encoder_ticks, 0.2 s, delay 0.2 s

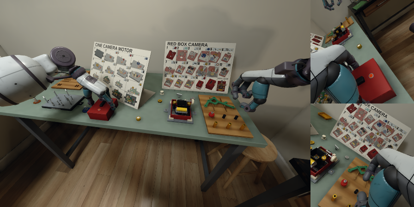R joints 132 73 -83 130 72 -69 55, 652 -250 144, 2 11 -99, 99 13 4, 17, tips 24 32 133, 26 84 135, 9 54 93. L joints 100 68 -58 101 115 -80 -61, 669 344 38, 0 -1 -100, 0 100 -1, 59, tips 21 -5 154, 22 -114 155, 8 -54 87. Torso joints 281. Base. Head 9 39. Camera 262 13 421, 77 12 -63, 15 -99 0
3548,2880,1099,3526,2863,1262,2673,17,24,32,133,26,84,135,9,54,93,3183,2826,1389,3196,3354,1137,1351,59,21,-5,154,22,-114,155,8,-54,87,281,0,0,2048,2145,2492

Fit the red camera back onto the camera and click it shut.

3548,2880,1099,3526,2863,1262,2673,17,24,32,133,26,84,135,9,54,93,3186,2825,1391,3196,3355,1134,1353,44,24,-48,148,25,-70,151,8,-54,81,281,0,0,2048,2145,2492
